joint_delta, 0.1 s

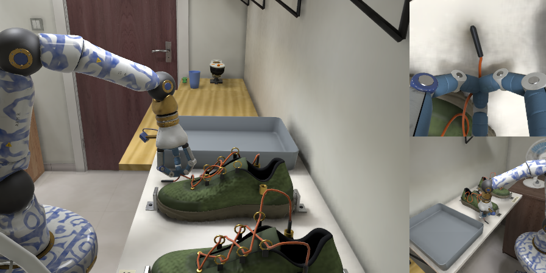R joints 13 11 50 108 -20 59 2, 433 192 1107, 19 -6 -98, 71 70 9, 0, tips 0 -4 132, 6 5 131, -4 6 132. Torso joints 572. Base. Camera 642 -643 1567, -15 92 -37, 99 17 1

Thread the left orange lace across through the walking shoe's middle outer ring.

R495527487497474484506520t500519482i480487476m524482473 B500500500
